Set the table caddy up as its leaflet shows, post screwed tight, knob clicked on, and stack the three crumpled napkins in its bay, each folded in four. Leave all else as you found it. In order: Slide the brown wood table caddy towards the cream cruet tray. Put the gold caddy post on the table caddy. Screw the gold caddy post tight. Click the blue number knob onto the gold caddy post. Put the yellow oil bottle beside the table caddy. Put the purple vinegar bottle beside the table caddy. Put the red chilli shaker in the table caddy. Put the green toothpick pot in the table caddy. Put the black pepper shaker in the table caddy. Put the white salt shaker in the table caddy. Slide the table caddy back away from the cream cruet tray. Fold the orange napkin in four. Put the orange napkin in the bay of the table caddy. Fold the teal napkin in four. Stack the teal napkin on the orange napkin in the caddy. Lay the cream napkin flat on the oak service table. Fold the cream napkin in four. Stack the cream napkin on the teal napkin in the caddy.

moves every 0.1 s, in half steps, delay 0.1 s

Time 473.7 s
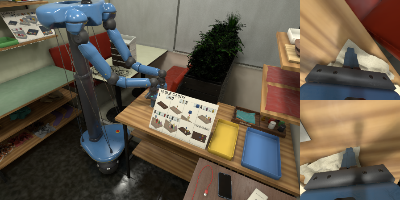C534 R512729559500600500412500548000e434660554 L532729600500600500599500512000e461659634

R453504497 L456506504
R451504496 L456506504499502502500
R451504496 L456506504499504502500
R453504497 L456506504
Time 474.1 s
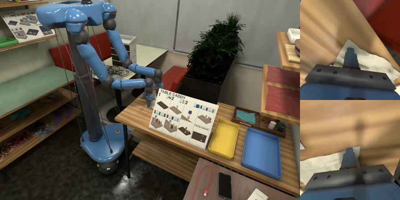C534 R502729558500600500412500548000e424666553 L524729601501600500599499510000e453664637

R453504497 L458506505501504503500
R453504497 L458506505
R453504497 L459506503499502502500
R451504496 L456506504499504502500
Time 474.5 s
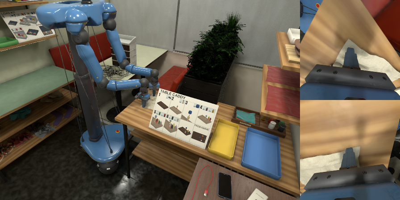C534 R493729558500600500412500548000e414669553 L515729602500600500600500508000e446667639

R451504496 L456506504
R455504495 L461506504500502500500
R472504497 L473506504
hold
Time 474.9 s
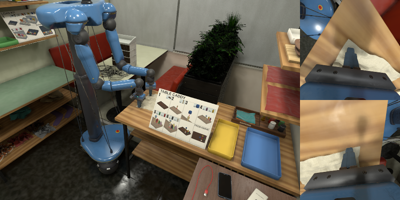C534 R483729557500600500412500548000e404672552 L507729602501600500600499505000e438670643

hold
R498504499
R496504501 L496506501
R483504507 L485506508499502502500
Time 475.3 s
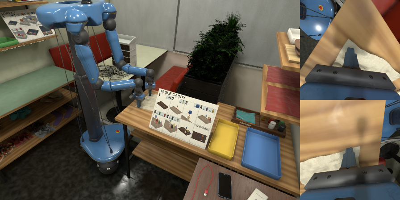C534 R483729557500600500412500548000e404672552 L507729602501600500600499506000e438670643

R468504514 L474506514499504502500
R461504516 L466506518
R459504516 L464506519502502501500
R458504511 L463506517502504501500
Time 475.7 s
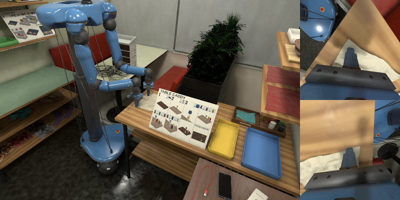C534 R477729559500600500412500548000e399672552 L502729605501600500600499504000e434671645

R458504507 L463506515499504502500
R459504503 L466506514499504502500
R457504502 L465506511
R458504500 L463506511501504503500
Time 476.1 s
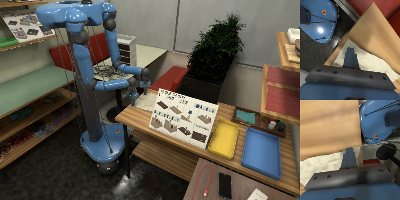C534 R469729561500600500412501548000e391673551 L495729608501600500600499501000e427672649

R461504497 L463506509499504502500
R473504497 L477506507
hold
hold
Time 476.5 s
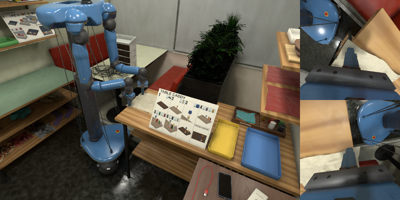C534 R463729561500600500412501548000e384673550 L490729609501600499600499499000e422673652

L497506501
L497504501
R496494499e498490499 L497494501e497490501
R498478499e498474499 L497478501e497474501
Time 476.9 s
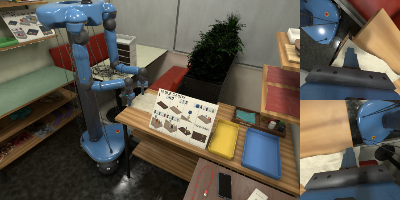C534 R463728560500600500412500548000e384672550 L490728609500600499600500499000e422672652

R500462500e500462500 L498462499e500462500
R497458501e500458500 L498458499e500458500
R497466501e500462500 L499466502e500462500
R500482500e500478500 L499482502e500478500
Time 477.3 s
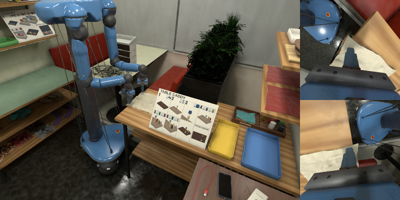C534 R462720561500600500412500548000e384664550 L489720609500600499600500499000e422664652

L500496500
hold
hold
hold
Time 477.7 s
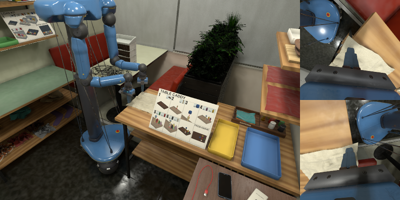C534 R463720560500600500412500548000e384663550 L489720609500600499600500499000e422663652

hold
B500500499
R506500502 L505500504 B498500497
R511500504500498500500 L509500505 B496500496
R515498505500496500500 L511500506500498500500 B494500494
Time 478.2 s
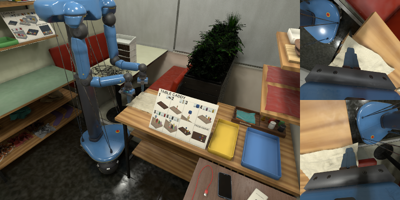C534 R463720560500600500413500549000e384663551 L490720609500600499600500498000e422663651

R519498506500496500500 L514498509500496500500 B492500492
R523500508500496500500 L517498512501496498500 B490499490
R527500509500496500500 L519498513501496498500 B489499489
R531498508500496500500 L521498513500494500500 B488499488
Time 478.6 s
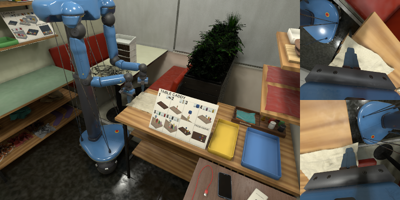C534 R463720561499600500412500548000e384663552 L490720609500600499600500498000e421663651

R535498508500494500500 L525500515500494500500 B487500486
R537500510500494500500 L528500516502494501500 B486500485
R538500513501494498500 L530500517500494500500 B485499485
R540498513501494498500 L530500518500494500500 B484499484
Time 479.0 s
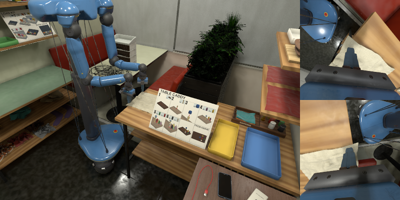C534 R463720561499600500412500548000e383662554 L490720609500600500600500498000e420662649

R540498512500494500500 L528498518500494500500 B484499484
R539498511500494500500 L527498515501494498500 B484499484
R539498511500494500500 L528500516501494498500 B485499484
R539500511500494500500 L528500516500494500500 B485500484
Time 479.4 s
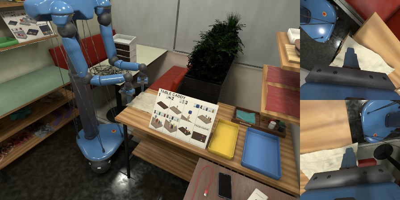C534 R462719561499600500412500548000e383661557 L489720609500600500600500498000e419662647

R539500511500494500500 L528500516500494500500 B486500486
R535500510500494500500 L527500515500494500500 B487499487
R531498508 L523500514 B488499488
R527500507501496498500 L520500511500496500500 B489500489
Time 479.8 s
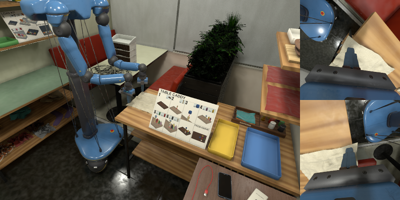C534 R462720561499600500412499548000e383659558 L489720609500600500600500498000e419661647

R523500506501496498500 L518498510 B491500490
R519500506500496500500 L514498509500496500500 B493499492
R515498505 L511500506 B494499494
R510500501 L508500503 B496500496
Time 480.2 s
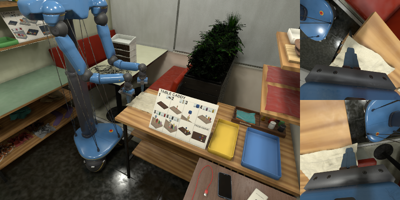C534 R462719561500600500412500548000e383658560 L489719609500600499600500498000e418661646

R504500499 L504500501
L501500503
R502500501
hold
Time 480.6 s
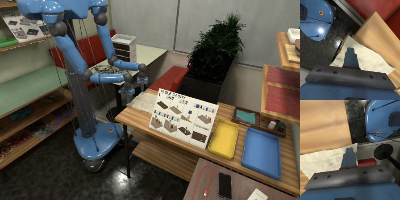C534 R462719561500600500413500549000e383657560 L489720609500600500600500498000e418661646

hold
hold
hold
hold
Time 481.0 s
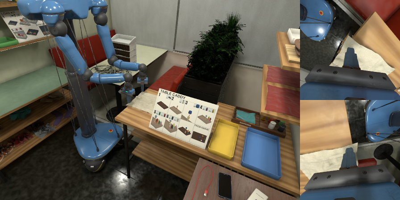C534 R462720561500600500413500549000e383657560 L489720609500600500600500498000e418661646

hold
hold
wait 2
R492500504494500487500 L494500506498506487500
R487500508486500474500 L488500511496512473500
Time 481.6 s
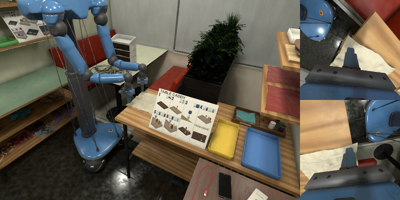C534 R462719561501600499413501549000e383657560 L489720609501600499600499497000e418661646

R482500511482500471500 L483500513494516466500
R484498511484500471538 L483498513494516466538
R485500512484500471500 L485498514494514466500
R486502510484500471500 L488500511494514466500
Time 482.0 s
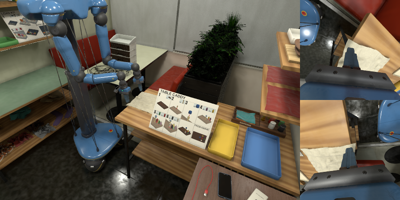C534 R458720563525596486416529547000e365662562 L485720612528596493595471485006e400663655

R489502509484498471500 L490502509496516467500
R489502507484498471500 L490502509496516469500
R487504508482500471500 L490502511492516468500
R484504509483500469500 L487504513489516469500
